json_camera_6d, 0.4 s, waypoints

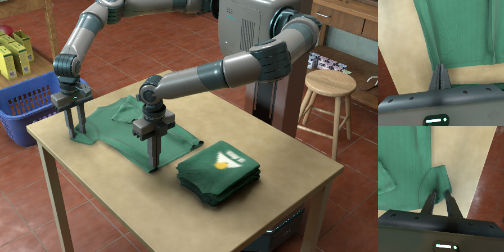R -393 21 1591, -1 82 57, -75 37 -55, 31. L -111 114 1434, -4 84 54, 74 -34 58, 2. Base. Camera 936, 1 -82 -57
{"right": {"position": [-0.393, 0.021, 1.591], "rotation": [0.663, 0.428, -0.614, -0.748, 0.369, -0.551], "gripper": 0.031}, "left": {"position": [-0.111, 0.114, 1.434], "rotation": [-0.667, -0.427, 0.611, 0.744, -0.336, 0.578], "gripper": 0.002}, "base": [0.000, 0.000, 0.000]}

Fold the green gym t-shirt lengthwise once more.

{"right": {"position": [-0.389, 0.021, 1.596], "rotation": [0.664, 0.427, -0.614, -0.748, 0.377, -0.546], "gripper": 0.019}, "left": {"position": [-0.111, 0.114, 1.434], "rotation": [-0.667, -0.426, 0.611, 0.744, -0.336, 0.578], "gripper": 0.000}, "base": [0.000, 0.000, 0.000]}
